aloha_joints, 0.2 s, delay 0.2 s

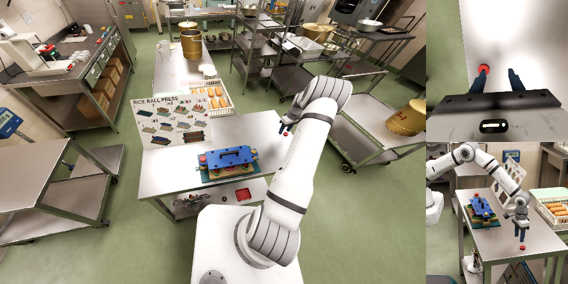R joints 24 52 78 0 50 -48, 647 -266 59, 0 1 -100, -40 92 1, 50. Torso joints 560. Camera -1 154 735, 62 3 -78, 5 -100 0
[0.427, 0.913, 1.365, 0.005, 0.867, -0.841, 0.45, 0.560]

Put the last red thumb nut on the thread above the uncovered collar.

[0.460, 0.994, 1.221, 0.003, 0.932, -0.976, 0.45, 0.560]
